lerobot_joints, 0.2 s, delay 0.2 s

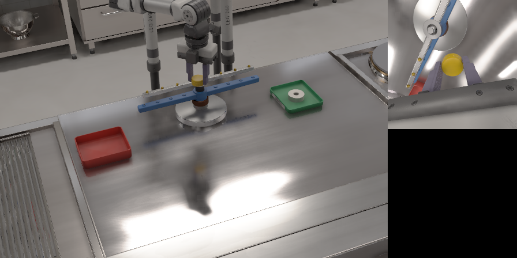R joints 51 108 -81 89 -72 99 -108, 771 -47 173, -1 -1 -100, 53 85 -1, 38. Torso joints 637. Camera 2325 -223 1152, -80 8 -60, 13 99 -4
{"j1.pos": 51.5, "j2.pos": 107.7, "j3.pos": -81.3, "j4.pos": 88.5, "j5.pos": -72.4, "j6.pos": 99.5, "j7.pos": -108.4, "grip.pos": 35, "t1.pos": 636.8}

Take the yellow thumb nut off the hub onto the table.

{"j1.pos": 46.5, "j2.pos": 104.3, "j3.pos": -88.1, "j4.pos": 80.8, "j5.pos": -76.4, "j6.pos": 94.8, "j7.pos": -94.8, "grip.pos": 24, "t1.pos": 636.8}
